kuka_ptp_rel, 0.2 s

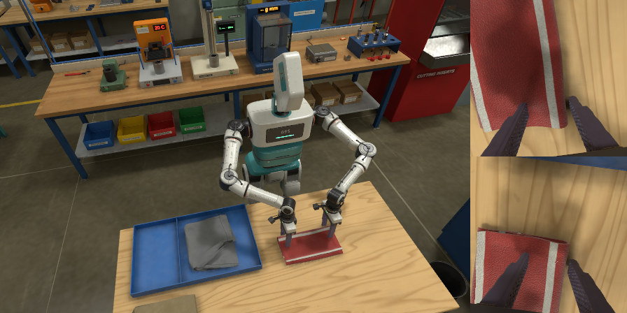R joints 80 22 -97 81 -102 76 -29, 528 -99 32, 9 0 -100, -100 0 -9, 61. L joints 79 28 -95 83 77 -76 -32, 527 131 31, 9 0 -100, -100 0 -9, 64. Torso joints 400. Base. Camera 1221 -449 1386, -70 12 -70, 21 98 -4

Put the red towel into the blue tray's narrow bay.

R: PTP_REL {A1 -0.31, A2 -0.08, A3 -0.15, A4 -0.24, A5 -0.21, A6 -0.33, A7 -0.06}
L: PTP_REL {A1 -0.34, A2 -0.07, A3 -0.10, A4 -0.22, A5 -0.24, A6 0.33, A7 -0.29}
